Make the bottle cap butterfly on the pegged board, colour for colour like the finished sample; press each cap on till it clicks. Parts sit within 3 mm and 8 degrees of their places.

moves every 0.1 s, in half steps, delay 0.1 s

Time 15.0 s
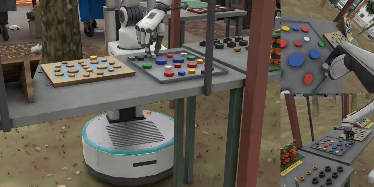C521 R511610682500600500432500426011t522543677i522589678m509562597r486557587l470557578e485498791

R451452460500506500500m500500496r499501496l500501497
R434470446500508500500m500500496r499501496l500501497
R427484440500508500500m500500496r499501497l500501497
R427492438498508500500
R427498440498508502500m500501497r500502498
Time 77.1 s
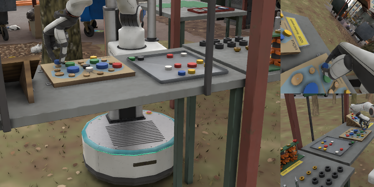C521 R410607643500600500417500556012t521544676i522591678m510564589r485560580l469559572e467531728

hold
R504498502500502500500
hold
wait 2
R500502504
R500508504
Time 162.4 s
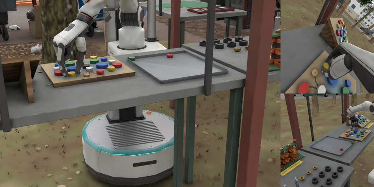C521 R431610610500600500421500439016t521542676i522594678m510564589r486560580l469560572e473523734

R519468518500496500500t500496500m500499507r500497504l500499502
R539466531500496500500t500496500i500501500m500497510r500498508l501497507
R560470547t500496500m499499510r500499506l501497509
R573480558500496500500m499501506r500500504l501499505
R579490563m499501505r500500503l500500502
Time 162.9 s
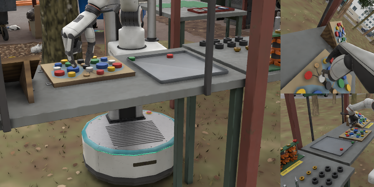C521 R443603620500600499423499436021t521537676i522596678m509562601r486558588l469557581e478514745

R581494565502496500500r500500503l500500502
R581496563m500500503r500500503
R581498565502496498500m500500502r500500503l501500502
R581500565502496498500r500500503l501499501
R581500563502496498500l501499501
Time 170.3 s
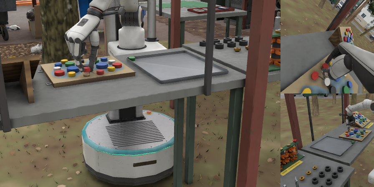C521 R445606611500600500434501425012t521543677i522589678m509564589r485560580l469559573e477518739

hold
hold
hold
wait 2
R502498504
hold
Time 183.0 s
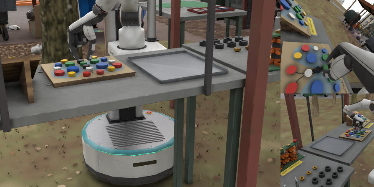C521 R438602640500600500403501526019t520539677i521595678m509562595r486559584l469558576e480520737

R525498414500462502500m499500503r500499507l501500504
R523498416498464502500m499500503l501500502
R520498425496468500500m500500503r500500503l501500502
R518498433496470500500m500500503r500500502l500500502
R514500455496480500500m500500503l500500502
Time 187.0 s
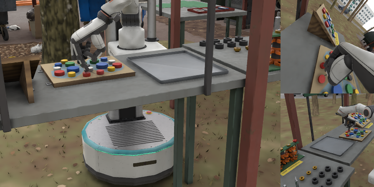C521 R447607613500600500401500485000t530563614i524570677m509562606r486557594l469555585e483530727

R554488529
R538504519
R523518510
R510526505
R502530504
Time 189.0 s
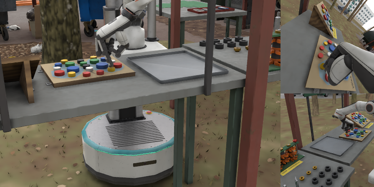C521 R467608629499600498401499485000t530562614i525564675m509562606r486557594l469555585e490518739

R506508504i499505502
R509484513i499506502
R515476537
R521474558i500502501
R521490556i500499500
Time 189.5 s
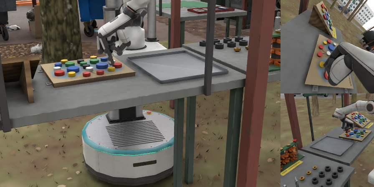C521 R470605634500600500401500485000t530562614i524570677m509562606r486557594l469555585e490514745

R515504539
R508518525
R503526512
R502532504
R502534504
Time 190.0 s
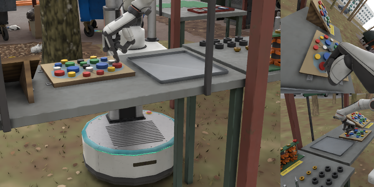C521 R473608641500600499401499485000t530562614i525566676m509562606r486557594l469555585e491511749

R502536504
R502530502
R502508504
R499484512
R485476537i499505502
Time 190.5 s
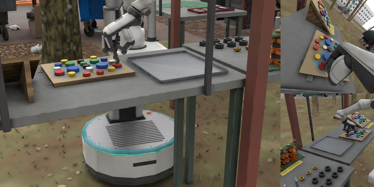C521 R473608642500600499401500485000t530562614i525566676m509562606r486557594l469555585e491511750

R469476556i499503501
R471490554i500501500
R479504538
R488518523
R493526511i500499500
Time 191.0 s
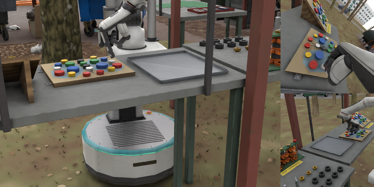C521 R467606653500600499401500485000t530562614i525568677m509562606r486557594l469555585e488505760

R498532504i500500501
R502536502i500498499
R504536504i499503501
R504530502i499503501
R504506504
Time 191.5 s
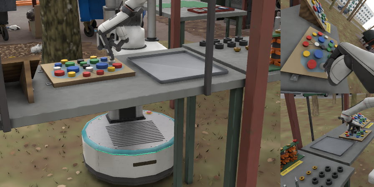C521 R466608654499600498401499485000t530562614i525563675m509562606r486557594l469555585e488505760

R499484512i499507502
R477476534i499504502
R458476551
R460492551i500499500
R471502538
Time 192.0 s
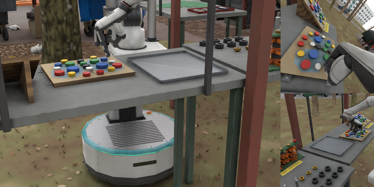C521 R460605662500600500401500485000t530562614i524569677m509562606r486557594l469555585e486502769

R484504519i500499500
hold
hold
hold
hold
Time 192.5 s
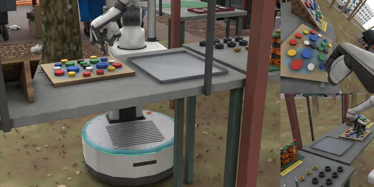C521 R457605665500600500401500485000t530562614i525566676m509562606r486557594l469555585e485502771

R500512504
R497526506
R498534504
R500534502
R502536504
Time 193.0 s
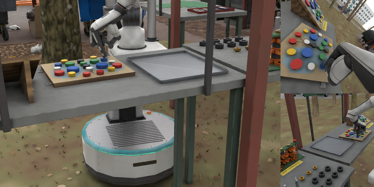C521 R457608665500600499401499485000t530562614i525564675m509562606r486557594l469555585e485502770

R502530502i499504501
R500508504
R494484505
R468474517i499505502
R448474526i499504501
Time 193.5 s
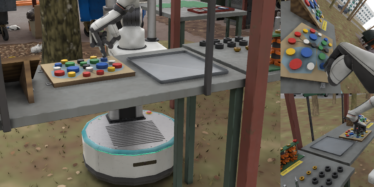C521 R456607666500600500401500485000t530561614i525564675m509562606r486557594l469555585e484501772

R448492526i500503501
R462504517
R479518510
R490526505i499502501
R496532502
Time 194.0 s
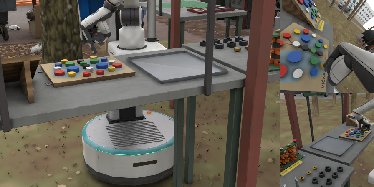C521 R445607671501600500401501485000t530562614i525565676m509562606r486557594l469555585e483501775

R500534504i499503501
R502534504
R504528502i499507502
R506506501i498509503
R509484493i498511504
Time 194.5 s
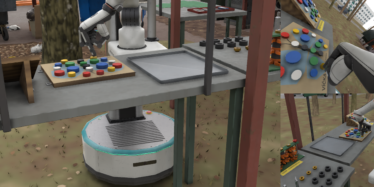C521 R444608671500600498401500485000t530562614i525562675m509562606r486557594l469555585e483501775

R509476467
R511478445i500501500
R511492447i501497499
R507504462
R504516478i500497499
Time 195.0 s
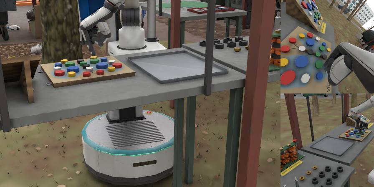C521 R447605660500600501401500485000t530562614i524570677m509562606r486557594l469555585e483503765

R503526490i500499500
R500532498
R502534502i500499500
R502536504i499504501
R504530502i499506502
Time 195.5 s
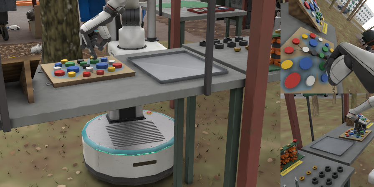C521 R447608658499600499401499485000t530562614i525563675m509562606r486557594l469555585e483504763

R508506501i499508503
R513484491
R526474458i499506502
R540474429i499500500
R544490428i500498499
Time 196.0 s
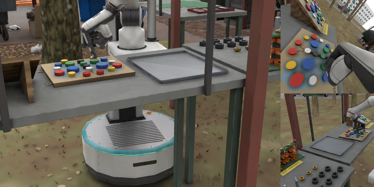C521 R451605651500600500401500485000t530562614i524570678m509562606r486557594l469555585e484507757

R535504439
R521518464
R507526489i500499500
R502530500i500500501
R502534502
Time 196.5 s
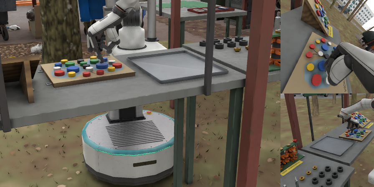C521 R457607640499600500401499485000t530562614i525566676m509562606r486557594l469555585e486511748

R502536504
R502528502i499504501
R502506500
R494482496
R470474471i499505502
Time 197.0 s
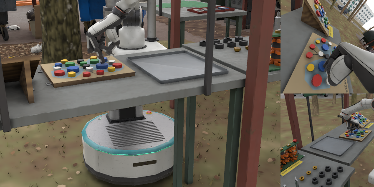C521 R457608640500600500401500485000t530562614i525564676m509562606r486557594l469555585e486512748

R446476449i499503501
R448496451
R463508467i500502501
R479518482
R491524493
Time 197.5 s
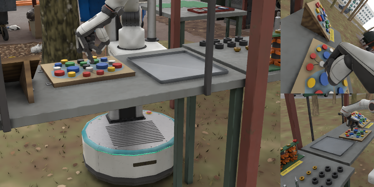C521 R446606629500600501401500485000t530562614i525567677m509562606r486557594l469555585e482518739

R498530500
R502534504i499500500
R504536502i499501500
R506530503i499504501
R506506504
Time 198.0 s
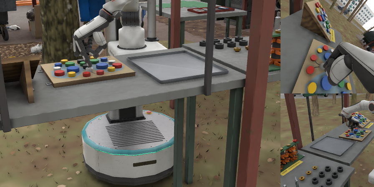C521 R445608628499600498401499485000t530562614i525563675m509562606r486557594l469555585e482518739

R503484510i499503501
R491474529i499502501
R482474547i500499500
R482490547i500501500
R487502531
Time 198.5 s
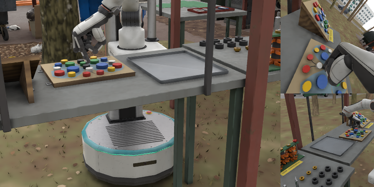C521 R443604635500600500401500485000t530562614i525567677m509562606r486557594l469555585e481513746

R495504516
hold
hold
R500500502
R498502504
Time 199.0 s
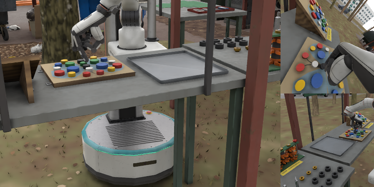C521 R442605637500600500401500485000t530562614i524568677m509562606r486557594l469555585e481512747

R497512506
R497524508
R497532506
R500534504i499505502
R504534504i499506502
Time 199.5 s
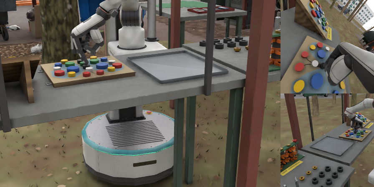C521 R441608638499600499401499485000t530562614i525565675m509562606r486557594l469555585e481512747

R506530504i499505502
R505508506i499504502
R501484512i499505502
R489476529i499503501
R480476544i500501500
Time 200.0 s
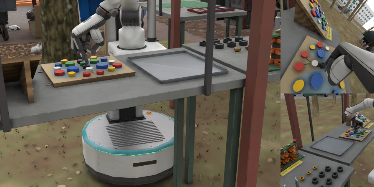C521 R441607640500600500401500485000t530562614i525567677m509562606r486557594l469555585e480511750

R482490543
R487504531i500502501
R492518519i500502501
R497526512
R500530504
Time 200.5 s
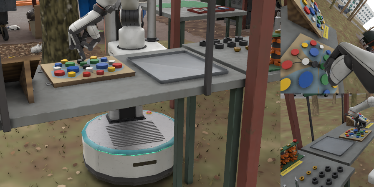C521 R437608648500600500401500485000t530562614i525568677m509562606r486557594l469555585e480508755

R502534504i499502501
R504536504
R506530503i499505502
R505508506i499506502
R503484512
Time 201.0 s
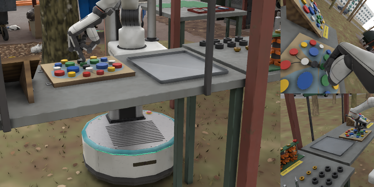C521 R436608648499600498401499485000t530562614i525565676m509562606r486557594l469555585e480508755

R491476529i499506502
R480476544i499503501
R480492542i500501500
R487504531i500498499
R494516520i500499500
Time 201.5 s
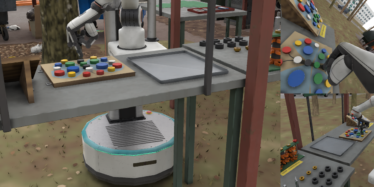C521 R433605657500600500401500485000t530562614i524568677m509562606r486557594l469555585e479504763

R497526510i500499500
R498532504
R500536504
R504536504i499503501
R506530503i499506502
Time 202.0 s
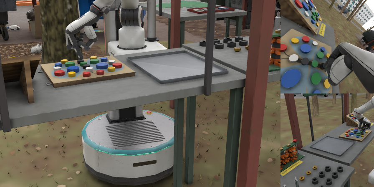C521 R432608658499600498401499485000t530562614i525563675m509562606r486557594l469555585e479504763

R502508502i499507502
R492484501
R456474500i499506502
R422476497i499504501
R424492497i500502501
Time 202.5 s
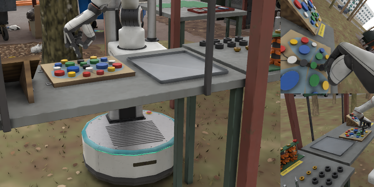C521 R426605658500600500401500485000t530562614i525568677m509562606r486557594l469555585e477505763

R446504499
R472516500i500501500
R488526501
R496532502
R500534502i499503501
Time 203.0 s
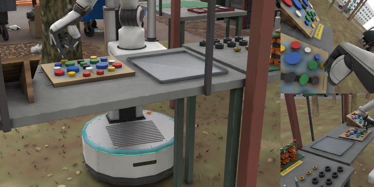C521 R415608657500600500401500485000t530562614i525565676m509562606r486557594l469555585e474506760

R504536502i499504502
R508528503
R510506501
R513482493i499508503
R524474472i499506502
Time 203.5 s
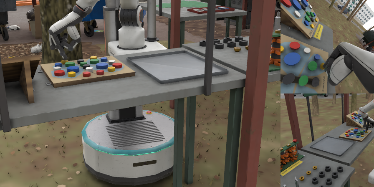C521 R415608657500600499401500485000t530562614i525566676m509562606r486557594l469555585e474506760

R536478455i500501500
R536494457
R525506470
R513516483i499502501
R506526495
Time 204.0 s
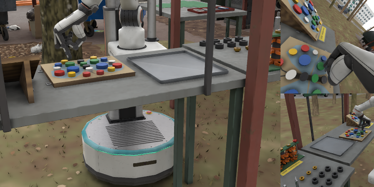C521 R422606647500600500401500485000t530562614i525565676m509562606r486557594l469555585e475509753

R502532500
R502534502
R504534504i500503501
R506528503i499506502
R504506502i499507503
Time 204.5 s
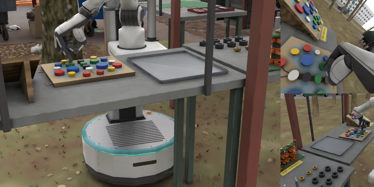C521 R422608647499600498401499485000t530562614i525563675m509562606r486557594l469555585e475509752

R496484502i499508503
R470474497i499507502
R446476493i500501500
R448492494i500499500
R464502495
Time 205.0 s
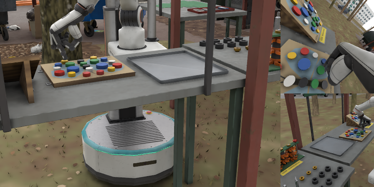C521 R415605645500600500401500485000t530562614i525566676m509562606r486557594l469555585e472511751

R484502499
R496500502
hold
hold
hold
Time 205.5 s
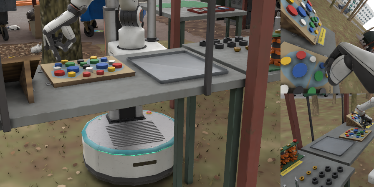C521 R411605645500600500401500485000t530562614i525568677m509562606r486557594l469555585e471511750

hold
hold
R502496502
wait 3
R498514502
R496526500
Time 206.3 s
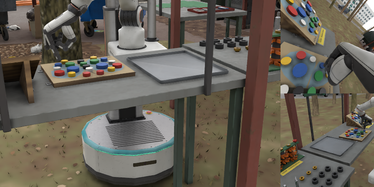C521 R411605645500600500401500485000t530562614i525568677m509562606r486557594l469555585e471511750

R496534500
R500534502i500499500
R504534504
R506528503i499505502
R506506499i499504502
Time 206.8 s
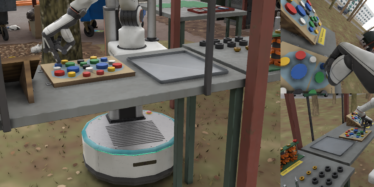C521 R410608645499600498401499485000t530562614i525563675m509562606r486557594l469555585e471512749

R509482491i499506502
R509474463i499506502
R509476437i500503501
R511494439i500501500
R510506455i500499500
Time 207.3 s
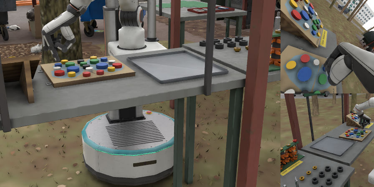C521 R412605635500600500401500485000t530562614i524569677m509562606r486557594l469555585e470518741

R504516476i500499500
R501524490
R500530498
R502534502
R504534504
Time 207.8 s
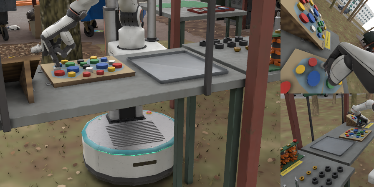C521 R412608630499600499401499485000t530562614i525564676m509562606r486557594l469555585e470520738

R506528503
R508506503
R516482501i499505502
R547472496i499505502
R575472490i500502501
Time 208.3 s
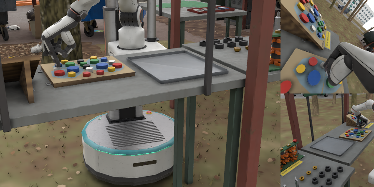C521 R415606629500600500401500485000t530562614i524568677m509562606r486557594l469555585e472520738

R573488492i500499500
R551502494
R526516498
R512526501
R504532502
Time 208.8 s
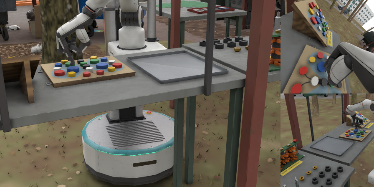C521 R429607627499600500401499485000t530562614i525567676m509562606r486557594l469555585e476520737

R502532502
R504534502
R506528503
R506506499
R507484491i499505502
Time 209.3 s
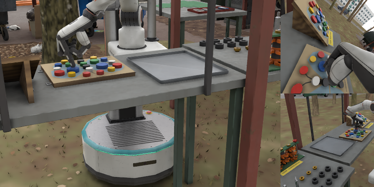C521 R429608627499600499401499485000t530562614i525565676m509562606r486557594l469555585e476520737

R507474460i499504501
R505474436i500502501
R505496438i500499500
R502508454
R500518476
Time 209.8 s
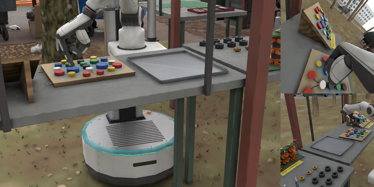C521 R431605615500600501401500485000t530562614i524569677m509562606r486557594l469555585e476531726

R501524490
R500530496
R500532500
R502534502i499504501
R504528502i499504501
